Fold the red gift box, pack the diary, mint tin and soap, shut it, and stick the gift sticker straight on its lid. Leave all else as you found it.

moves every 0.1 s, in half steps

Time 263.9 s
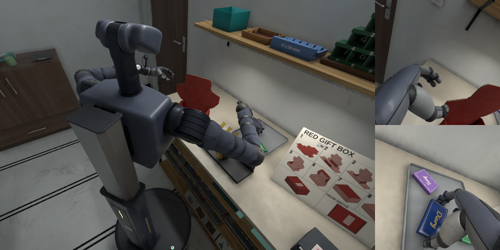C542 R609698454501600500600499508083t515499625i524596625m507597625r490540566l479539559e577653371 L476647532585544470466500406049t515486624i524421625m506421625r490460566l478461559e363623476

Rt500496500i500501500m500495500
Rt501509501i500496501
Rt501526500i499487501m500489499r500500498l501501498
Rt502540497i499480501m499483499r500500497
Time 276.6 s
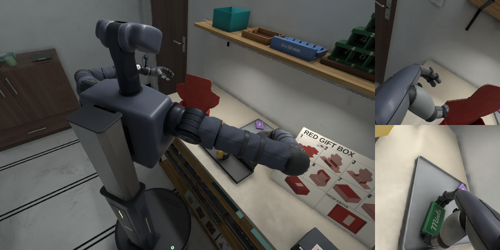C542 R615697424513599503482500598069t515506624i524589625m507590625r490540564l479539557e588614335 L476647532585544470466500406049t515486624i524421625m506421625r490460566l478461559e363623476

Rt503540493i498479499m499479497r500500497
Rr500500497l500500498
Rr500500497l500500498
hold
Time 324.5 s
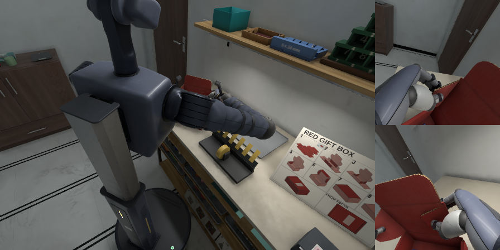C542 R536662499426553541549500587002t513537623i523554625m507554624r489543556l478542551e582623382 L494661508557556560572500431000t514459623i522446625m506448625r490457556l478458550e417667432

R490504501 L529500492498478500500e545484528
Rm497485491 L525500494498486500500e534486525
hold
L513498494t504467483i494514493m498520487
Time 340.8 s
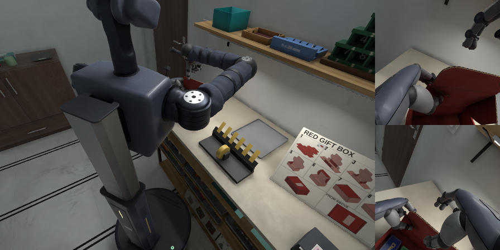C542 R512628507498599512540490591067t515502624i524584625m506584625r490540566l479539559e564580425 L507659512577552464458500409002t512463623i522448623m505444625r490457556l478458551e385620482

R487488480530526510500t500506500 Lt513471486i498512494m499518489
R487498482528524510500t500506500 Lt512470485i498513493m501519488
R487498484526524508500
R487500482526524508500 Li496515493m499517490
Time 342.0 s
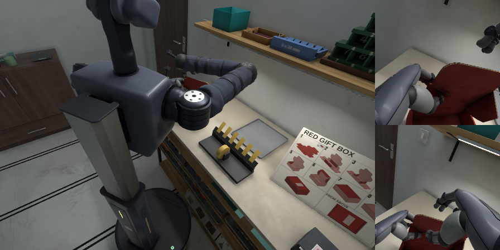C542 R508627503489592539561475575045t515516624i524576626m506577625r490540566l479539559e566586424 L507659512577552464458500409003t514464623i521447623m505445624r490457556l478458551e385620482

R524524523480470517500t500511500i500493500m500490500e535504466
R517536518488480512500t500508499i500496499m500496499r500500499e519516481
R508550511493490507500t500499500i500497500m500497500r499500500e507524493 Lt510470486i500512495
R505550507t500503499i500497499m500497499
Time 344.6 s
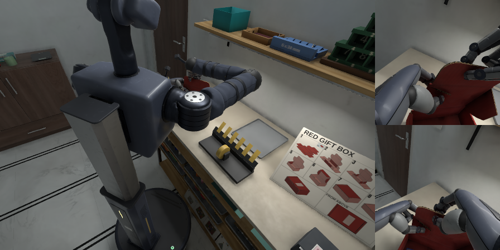C542 R511638506477593529553487584000t515546622i524559625m507559624r490540561l479540555e570591419 L507659512577552464458500409003t514464623i521447624m505445624r490457556l478458551e385620482

Rm499491496r500500497l500500498
Rl500500498
Rr500501497l500500498
Lt504477491i499509496m500513492
R500502500l500501498 L500504500t501492498i500503499m500505498
R500504502 L500504498t500501500i500499500m500499500
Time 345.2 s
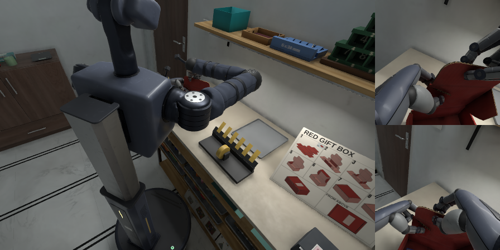C542 R511638506477593529553487584000t516546622i524558625m506559624r490541557l479540552e570591419 L507659512577552464458500409004t514465624i521447624m505445624r490457556l478458551e385620482

Rr499501499 L497504492t500502500i500498500m500498500
Rt503521489i497488495m499489495l500501499 L494504489t500503500i500497500m500497500
Rt503524487i497486494m499488494r499501499 L494502485t500504500i500496500m500497500
Rt504527484i497484493m499487493r500502499 L491502481t501512500i501486501m500488500r500501504l501502503
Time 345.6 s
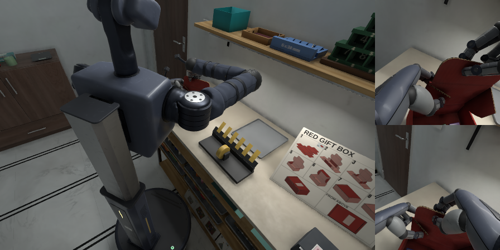C542 R511638506477593529552487584000t515546622i524558625m506558624r490542556l478541551e570591419 L506659510577553464458500409016t513469624i522439625m505437625r490457556l478458551e383622480

L489500481t502522500i501477500m500478499l501503504
Rr500501500 L487498484t503532499i501468499m501470498r500502507l500501504
L483490494t503538496i501468498m501468497r500500504l500501502
L476486504t501523499i501475499m501474499r500500504l500500502
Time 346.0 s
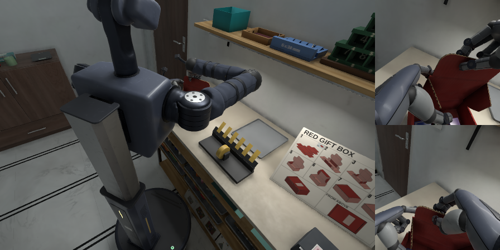C542 R511638507477593529553487584000t516547622i525558625m506558624r490543556l478541551e570591419 L503658507577553464458500409091t517508623i523402624m506401623r490459563l478460555e380623479

L483490507t500512499i501487500m500486501r500500502
L494496503t500501501m500496502r500500502l501500502
Lt499499500r500500502
Ll501500502
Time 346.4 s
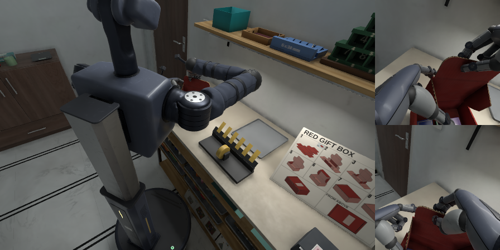C542 R511638507477593529553487584000t516547622i525558625m506558624r490543556l478541551e570591419 L501657508577553464458500409096t516513623i524394624m506393625r490459565l479461558e378621479

Lr500501501l500500502
hold
hold
hold
hold
hold
hold
hold
hold
hold
hold
hold
hold
hold
hold
hold
Rt503526485i496483493
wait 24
Rt503525486i496482492
hold
hold
hold
hold
hold
hold
R504504497 L502500500
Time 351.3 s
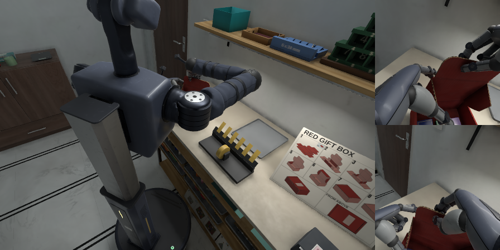C542 R510638507477593529552487584000t515547622i521558625m506558624r490543556l478541551e570591419 L501657508577552464458500409096t515512623i524394624m506393625r490460566l478461559e378621479

hold
R502504500 L500500500
L500500500
R504504499
hold
R502504500
L500500500
hold
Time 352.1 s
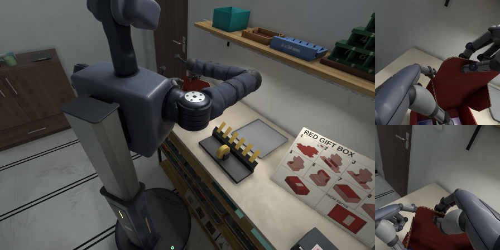C542 R511638506477593529552487584000t515547622i521558625m506558624r490543556l478541551e570591419 L501657508577552464458500409096t515512623i524394624m506393625r490460566l478461559e378621479

Rt503525487i499483492m500486493
hold
hold
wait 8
L468478515e474458504
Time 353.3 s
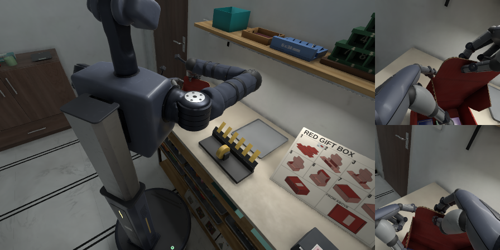C542 R511638506477593529552487584000t515546622i522558624m507558624r490543556l478541551e570591419 L501657508577552464458499409096t515512623i524394624m506393625r490460566l478461559e378621479

L437460524502502502500
L427464509513512504500
L437486481523522507500
L446498465531530507500e452490475
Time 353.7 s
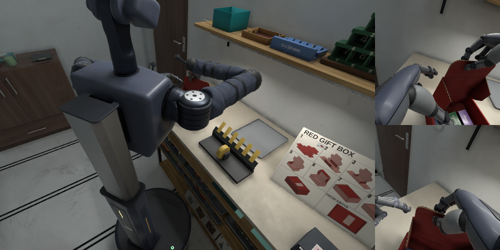C542 R511638506477593529552487584000t515546622i522558624m507558624r490543556l478541551e570591419 L486651508571560463449508414096t515512623i524394624m506393625r490460566l478461559e368607478

L454510448538536511500
L461518439540542512500
L471520440542542512500
L488522445542542512500
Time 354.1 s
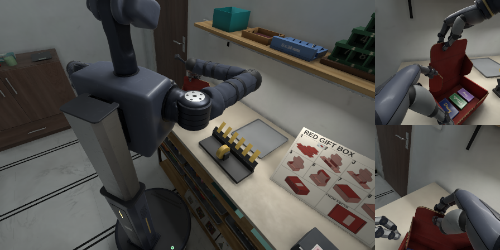C542 R511638506477593529552487584000t515546622i522558624m507558624r490543556l478541551e570591419 L478655496555576465426525438096t515512623i524394624m506393625r490460566l478461559e360610472

L505522453542542512500
L520524461542542512500
L533524465542542512500
L544524469542540512500
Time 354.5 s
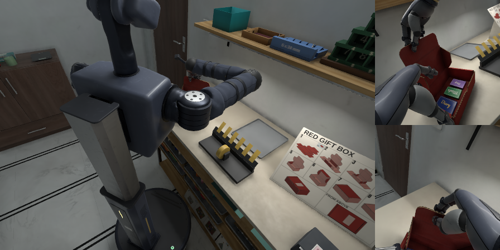C542 R511638506477593529552487584000t515546622i522558624m507558624r490543556l478541551e570591419 L481660488541588475411532469096t515512623i524394624m506393625r490460566l478461559e364612474

L549524473542540512500
Rt502526485i498484493m498487493 L550526472542540512500e559504532
L552526472542540512500
L555528476542540512500
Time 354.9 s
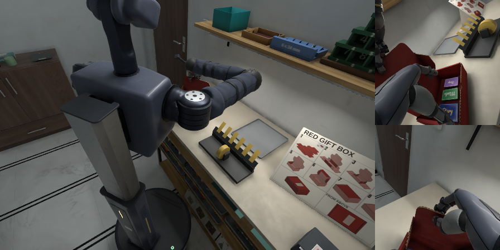C542 R511638506477593529552487584000t514546622i522558624m506558624r490543556l478541551e570591419 L492667482526596497404527511096t515512623i524394624m506393625r490460566l478461559e377614481

L556530480542540512500
L563538491542540510500
L572546510540538510500
L568560524532528509500
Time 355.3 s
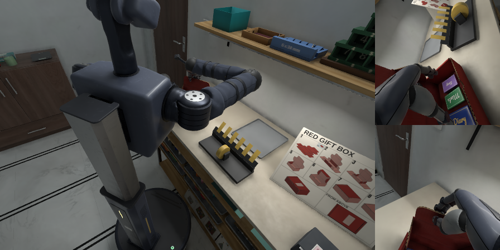C542 R511638506477593529552487584000t514546622i522558624m505558624r490543556l478541551e570591419 L506675483521596519411511544096t515512623i524394624m506393625r490460566l478461559e395616486

L551572531519516505500
L528562524508508501500
L508532511
L500508502
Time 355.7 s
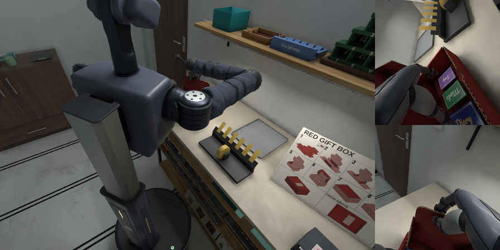C542 R511638506477593529552487584000t514546622i522558624m505558624r490543556l478541551e570591419 L511686487521595523413507549096t515512623i524394624m506393625r490460566l478461559e405621485

L500500500
hold
L500500502
hold
hold
